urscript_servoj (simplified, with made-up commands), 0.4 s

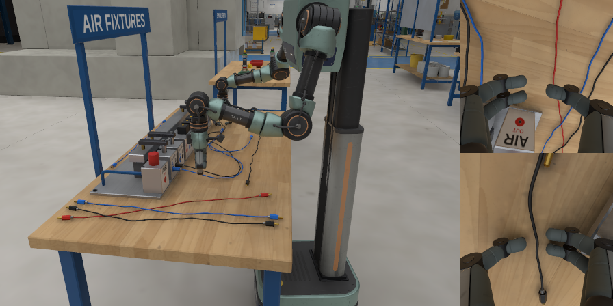R joints -3 43 77 44 -77 -19, 386 -528 -12, 0 0 -100, 98 18 0, 24, tips 0 -21 129, 12 20 131, -12 20 131. L joints 9 12 100 12 -108 -86, 458 299 80, 0 0 -100, -4 100 0, 23, tips 0 21 129, 12 -20 130, -12 -20 131. Torso joints 811. Base. Camera 375 1413 584, -1 -93 -37, -100 2 -1
right: servoj([-0.0516, 0.7537, 1.3382, 0.7746, -1.3460, -0.3381])
right: rq_move(206)
right: set_thumb([0.000, -0.021, 0.129])
right: set_index([0.012, 0.020, 0.131])
right: set_middle([-0.012, 0.020, 0.131])
left: servoj([0.1551, 0.2086, 1.7424, 0.2138, -1.8918, -1.4956])
left: rq_move(208)
left: set_thumb([0.000, 0.021, 0.129])
left: set_index([0.012, -0.020, 0.130])
left: set_middle([-0.012, -0.020, 0.131])
set_torso([0.811])
set_base([0.000, 0.000, 0.0000])

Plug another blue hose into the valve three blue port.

right: rq_move(232)
right: set_thumb([0.000, -0.015, 0.129])
right: set_index([0.012, 0.012, 0.131])
right: set_middle([-0.012, 0.012, 0.131])
left: set_index([0.012, -0.020, 0.131])
set_base([0.000, 0.000, 0.0005])
